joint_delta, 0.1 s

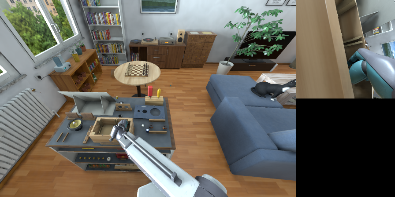R joints -48 74 56 -44 -50 31, 529 371 57, 23 -40 -89, 86 50 0, 0, tips 14 36 122, 16 63 122, 7 32 73, -8 29 67, -17 31 59. Torso joints 694. Base. Camera 36 175 879, 73 2 -69, 2 -100 0

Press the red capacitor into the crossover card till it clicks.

R499502499500498499500t500499500i500500500m500500500r500500499l500500501 B500500500
